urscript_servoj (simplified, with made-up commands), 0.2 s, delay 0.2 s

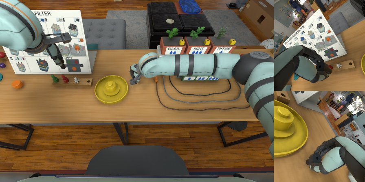R joints 73 34 -82 98 59 -68 84, 504 9 40, 0 0 -100, 89 46 0, 22, tips 13 21 104, 20 56 105, 5 55 105. L joints 92 85 -78 135 100 -106 134, 428 271 235, 0 0 -100, -88 -47 0, 22, tips 13 -23 104, 20 -57 105, 6 -58 105. Torso joints 353. Base. Head 0 54. Camera 106 3 543, 54 0 -84, 0 -100 0
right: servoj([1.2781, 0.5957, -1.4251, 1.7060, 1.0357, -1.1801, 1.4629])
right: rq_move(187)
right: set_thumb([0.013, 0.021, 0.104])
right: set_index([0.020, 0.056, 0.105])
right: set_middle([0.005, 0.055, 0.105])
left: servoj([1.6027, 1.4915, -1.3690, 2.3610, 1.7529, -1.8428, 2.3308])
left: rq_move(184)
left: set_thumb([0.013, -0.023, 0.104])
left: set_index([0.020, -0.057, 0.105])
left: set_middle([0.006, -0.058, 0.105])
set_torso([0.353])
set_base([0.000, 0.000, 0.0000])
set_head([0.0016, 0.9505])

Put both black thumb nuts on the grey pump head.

right: servoj([1.3947, 0.6883, -1.3739, 1.8064, 1.2252, -1.2346, 1.3958])
right: rq_move(234)
right: set_thumb([0.014, 0.036, 0.101])
right: set_index([0.019, 0.048, 0.104])
right: set_middle([0.005, 0.048, 0.103])
left: servoj([1.6034, 1.4909, -1.3693, 2.3617, 1.7536, -1.8441, 2.3325])
left: rq_move(231)
left: set_thumb([0.014, -0.035, 0.101])
left: set_index([0.019, -0.051, 0.104])
left: set_middle([0.005, -0.052, 0.103])
set_base([0.000, 0.000, -0.0001])
set_head([-0.0010, 0.9494])
